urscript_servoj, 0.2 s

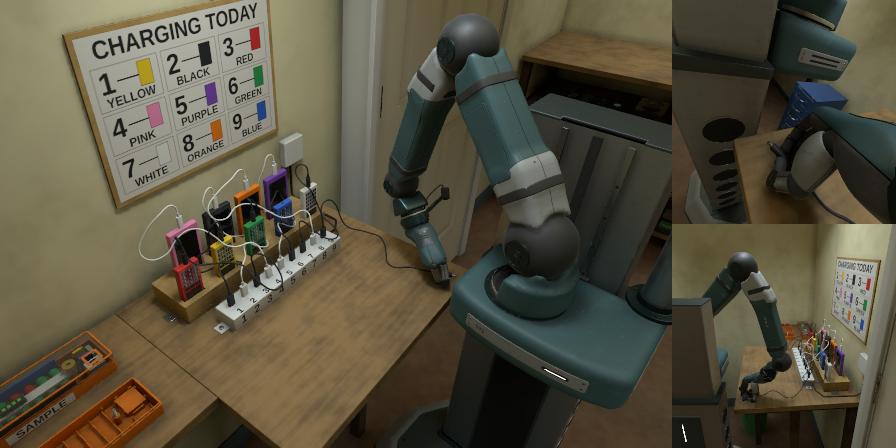R joints 106 35 128 59 -146, -30 -203 -5, -28 25 -93, 68 74 0, 5, tips 18 30 105, 19 55 107, 6 43 74. Torso joints 594. Base. Camera 743 192 749, -59 -56 -59, -69 73 0
servoj([1.8481, 0.6194, 2.2370, 1.0225, -2.5465])
rq_move(243)
set_thumb([0.018, 0.030, 0.105])
set_index([0.019, 0.055, 0.107])
set_middle([0.006, 0.043, 0.074])
set_torso([0.594])
set_base([0.000, 0.000, 0.0000])

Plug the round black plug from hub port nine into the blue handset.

servoj([1.8477, 0.6251, 2.2332, 1.0199, -2.5466])
rq_move(242)
set_thumb([0.018, 0.029, 0.106])
set_index([0.019, 0.052, 0.108])
set_base([0.000, 0.000, -0.0003])
